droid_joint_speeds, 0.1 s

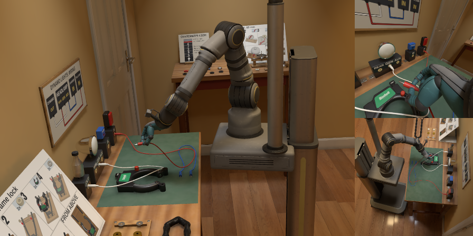R joints -75 14 -25 124 122 -41 -14, 410 242 135, 41 37 -83, 54 -83 -11, 1, tips 15 28 90, 15 47 92, 5 37 56. Torso joints 580. Base. Camera -68 1509 738, 24 -90 -35, -97 -23 -8

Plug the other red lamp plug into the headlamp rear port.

[0.45, 0.78, 0.18, -1.07, 0.83, -0.45, -0.40, 1.00, 0.000, 0.000, 0.000, 0.000, 0.000, 0.000, 0.000, 0.000, 0.000, 0.000, 0.000, 0.000, 0.00]
